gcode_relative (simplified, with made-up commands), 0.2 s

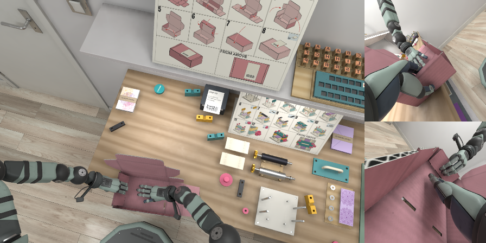R 413 -39 760, -1 12 -99, -17 98 12, 25, tips 47 87 63, 23 121 81, 4 129 85, -15 122 82. L 373 118 812, -4 -21 -98, -21 96 -20, 24, tips 12 -25 103, 18 -61 105, 3 -62 105, -11 -62 102. Base. Camera 363 -196 1980, 33 14 -94, 35 -94 -1

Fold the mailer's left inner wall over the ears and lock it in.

T1 G91 G1 X0.0 Y0.0 Z0.0 A0.0 B0.0 C0.0 S10.0
T2 G91 G1 X-0.9 Y0.0 Z2.1 A-3.0 B5.6 C0.4 S8.4
T2 M100 (thumb) 0.5 -1.9 -0.2
T2 M100 (index) -0.9 1.2 -1.0
T2 M100 (middle) 0.8 0.9 -0.7
